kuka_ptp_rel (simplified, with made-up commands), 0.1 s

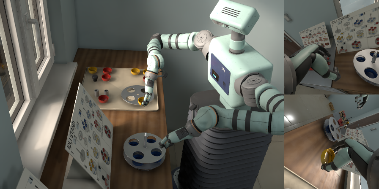R joints 53 61 -49 131 75 -72 21, 432 -115 123, 30 -10 -95, 32 95 0, 49, tips 13 7 105, 18 69 105, 4 70 105. L joints 81 107 -76 130 81 -47 92, 469 313 233, 12 -35 -93, -97 -24 -4, 26, tips 14 -13 91, 13 -66 91, 5 -36 62. Torso joints 220. Base. Camera 841 1094 1070, -25 -77 -58, -96 28 5

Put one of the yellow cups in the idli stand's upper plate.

R: PTP_REL {A1 2.28, A2 -2.56, A3 -1.15, A4 -1.29, A5 2.18, A6 -0.05, A7 -2.91}
R: GRIP(34.7)
L: GRIP(26.4)
